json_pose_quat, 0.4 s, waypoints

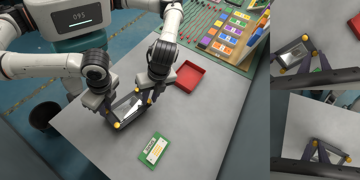R 509 -72 74, 0 0 -100, -47 88 0, 21. L 555 101 75, 0 0 -100, 23 97 -1, 30. Base. Camera 763 -142 613, -43 34 -84, 53 85 7
{"right": {"position": [0.509, -0.072, 0.074], "rotation": [0.000, -0.244, 0.970, -0.001], "gripper": 0.021}, "left": {"position": [0.555, 0.101, 0.075], "rotation": [0.002, -0.115, -0.993, 0.003], "gripper": 0.030}, "base": [0.000, 0.000, 0.000]}

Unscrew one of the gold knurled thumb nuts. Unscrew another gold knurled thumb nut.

{"right": {"position": [0.509, -0.072, 0.075], "rotation": [0.001, -0.289, 0.957, -0.001], "gripper": 0.036}, "left": {"position": [0.554, 0.101, 0.075], "rotation": [0.002, -0.160, -0.987, 0.001], "gripper": 0.000}}
